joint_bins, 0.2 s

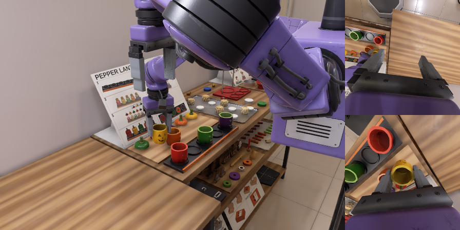R joints 107 -6 55 70 -38 -76 121, 509 73 901, 0 0 -100, 59 81 0, 55. L joints 162 60 44 120 -16 -115 78, 383 260 1153, 0 0 -100, 13 99 0, 94. Torso joints 758. Base. Camera 31 760 1341, 48 -77 -42, -86 -52 -2

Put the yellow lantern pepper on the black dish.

145 150 131 174 118 137 119 142 128 128 128 128 128 128 128 255 128 128 128 128
